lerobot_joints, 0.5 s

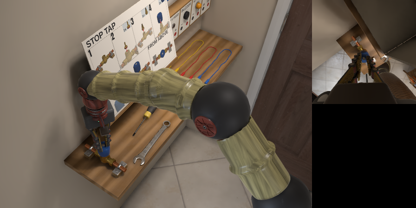R joints 17 9 29 82 -1 59 27, 596 -180 119, 0 -2 -100, -70 -72 1, 17. Torso joints 122. Camera 206 371 1040, 23 -63 -74, -93 -37 3
{"j1.pos": 17.4, "j2.pos": 9.4, "j3.pos": 29.3, "j4.pos": 81.7, "j5.pos": -1.0, "j6.pos": 58.9, "j7.pos": 27.5, "grip.pos": 13, "t1.pos": 122.4}

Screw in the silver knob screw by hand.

{"j1.pos": 17.5, "j2.pos": 9.8, "j3.pos": 28.9, "j4.pos": 81.7, "j5.pos": -0.9, "j6.pos": 59.2, "j7.pos": -33.2, "grip.pos": 13, "t1.pos": 122.4}
